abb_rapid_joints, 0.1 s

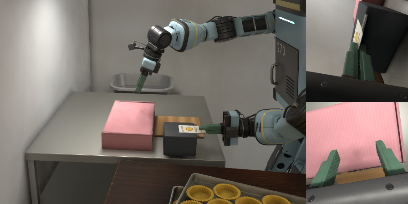R joints 90 -19 -70 20 53 -74 39, 648 42 166, 35 -1 -94, 0 -100 1, 59. L joints 57 51 -109 121 -50 -86 24, 413 229 77, 100 1 -8, -8 1 -100, 1. Torso joints 513. Base. Camera 569 1329 580, 2 -94 -35, -100 -3 3
T_ROB_R: MoveAbsJ [90.4,-18.6,-69.8,19.7,53.1,-74.3,38.6], vmax, fine, tool0;
T_ROB_R: g_MoveTo 59.5;
T_ROB_L: MoveAbsJ [57.1,51.2,-109.4,120.6,-50.5,-85.9,23.9], vmax, fine, tool0;
T_ROB_L: g_MoveTo 0.8;
Set_torso [513.2];
Set_base [0.0,0.0,0.0];

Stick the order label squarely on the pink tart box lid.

T_ROB_R: MoveAbsJ [90.4,-18.3,-69.8,20.4,53.0,-74.5,38.9], vmax, fine, tool0;
T_ROB_L: MoveAbsJ [58.9,51.7,-110.2,122.3,-47.7,-85.7,23.1], vmax, fine, tool0;
T_ROB_L: g_MoveTo 4.9;
Set_base [0.1,0.0,0.0];
